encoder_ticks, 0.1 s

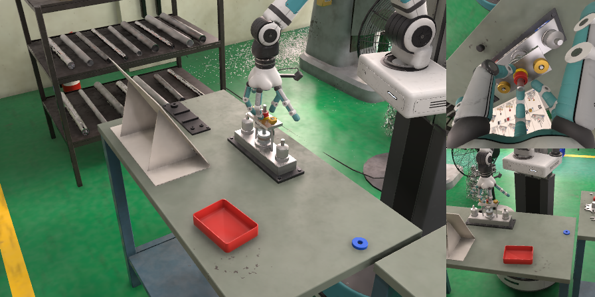R joints -3 21 115 0 44 -15, 530 28 169, 0 0 -100, 95 31 0, 41, tips 0 -28 147, 113 -37 129, 17 24 147, -17 23 147, -113 -37 129. Torso joints 752. Base. Camera 906 1274 857, -16 -83 -54, -98 21 -3
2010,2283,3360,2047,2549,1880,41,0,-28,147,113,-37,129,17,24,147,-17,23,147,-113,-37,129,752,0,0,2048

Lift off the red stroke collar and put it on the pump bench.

2010,2284,3363,2047,2545,1881,20,0,-16,147,113,-36,130,10,14,147,-9,13,147,-112,-36,129,752,0,0,2048
